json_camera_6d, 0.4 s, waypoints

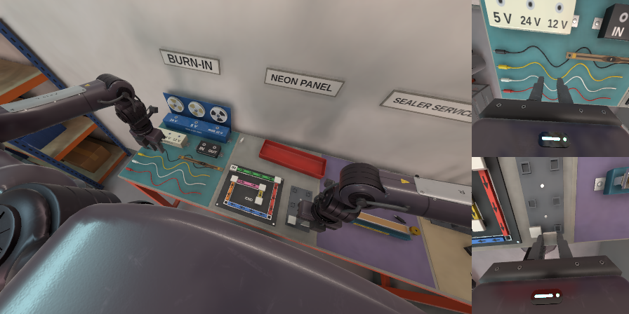R 246 224 548, 0 54 84, 94 27 -18, 27. L -335 -34 679, 0 54 84, 95 27 -17, 26. Base. Camera 1476, 0 -54 -84
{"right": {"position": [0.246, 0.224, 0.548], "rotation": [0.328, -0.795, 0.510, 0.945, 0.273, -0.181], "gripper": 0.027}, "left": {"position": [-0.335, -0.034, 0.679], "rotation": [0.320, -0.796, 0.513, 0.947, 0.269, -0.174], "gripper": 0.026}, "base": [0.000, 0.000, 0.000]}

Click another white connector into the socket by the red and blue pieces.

{"right": {"position": [0.155, 0.207, 0.560], "rotation": [0.322, -0.795, 0.514, 0.947, 0.268, -0.178], "gripper": 0.017}, "left": {"position": [-0.336, -0.034, 0.680], "rotation": [0.321, -0.796, 0.513, 0.947, 0.269, -0.174], "gripper": 0.026}, "base": [0.000, 0.000, 0.000]}
